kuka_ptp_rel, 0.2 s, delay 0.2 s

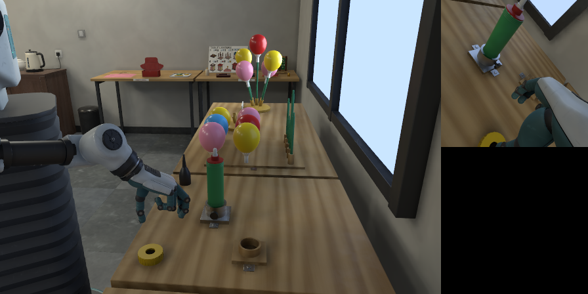R joints -33 55 119 18 -46 46, 339 -406 99, 1 0 -100, 99 -15 0, 74, tips 15 2 124, 23 92 125, 7 91 125, -10 40 66, -22 39 60. Torso joints 427. Base. Camera 176 -1103 524, 39 85 -35, 91 -42 -2

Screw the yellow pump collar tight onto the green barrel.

PTP_REL {A1 -1.87, A2 -0.08, A3 -1.33, A4 -1.83, A5 2.59, A6 1.84}
